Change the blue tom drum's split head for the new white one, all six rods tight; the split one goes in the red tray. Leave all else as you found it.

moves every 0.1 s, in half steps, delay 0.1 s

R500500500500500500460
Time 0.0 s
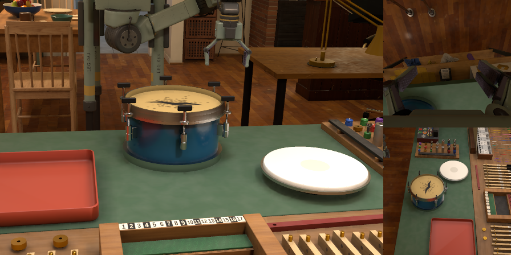C520 R537598695500600500600500510120e519554782

R500482500500500500460
R500452500500500500460
R500426500500500500460e503488484
R500408500500500500460e508494475
R500418500500500500460e508494473
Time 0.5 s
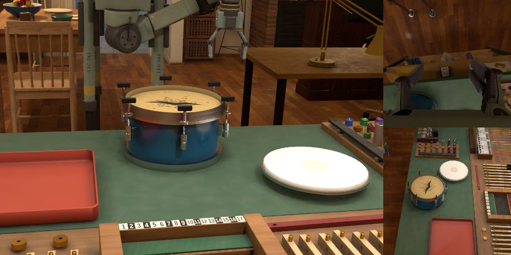C520 R537584695500600500600500510089e519552779

R500440500500500500460e507498480
R500464500500500500468e507502484
Re505504492
hold
hold
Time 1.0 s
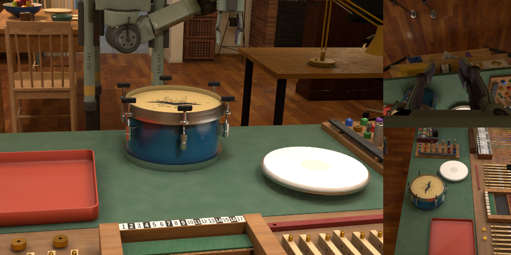C520 R537575695500600500600500510048e520552776

hold
Re506508494
Re513522489
R500500500
hold
